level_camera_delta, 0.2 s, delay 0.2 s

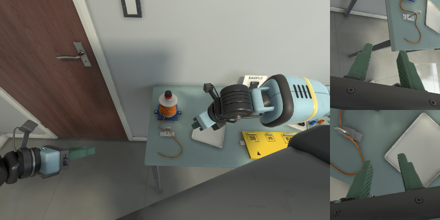R 133 463 318, -21 92 33, 84 0 55, 40. L -246 429 194, 54 66 52, 84 -43 -33, 40. Base. Head -20 50. Camera 1324, 0 77 64, 100 0 0

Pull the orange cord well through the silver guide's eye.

R505493503504500502500 L500500500500500500500 B500500500
